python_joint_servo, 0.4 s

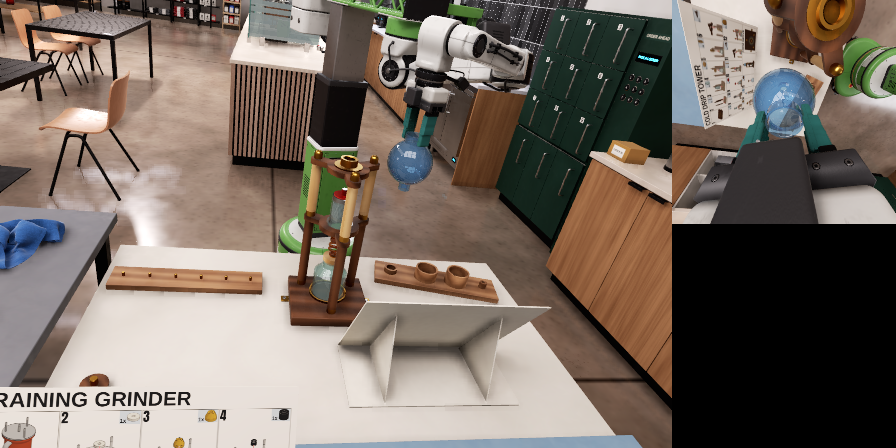R joints -26 102 80 93 -103 -100 14, 759 -189 529, -1 0 -100, -99 -11 1, 49. Torso joints 526. Base. Camera 1621 -808 818, -79 41 -47, 39 91 15
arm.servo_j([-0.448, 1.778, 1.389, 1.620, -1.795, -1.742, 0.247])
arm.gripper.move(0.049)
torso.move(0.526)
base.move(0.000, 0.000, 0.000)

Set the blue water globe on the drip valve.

arm.servo_j([-0.254, 1.886, 1.345, 1.487, -1.876, -1.811, 0.191])
arm.gripper.move(0.039)
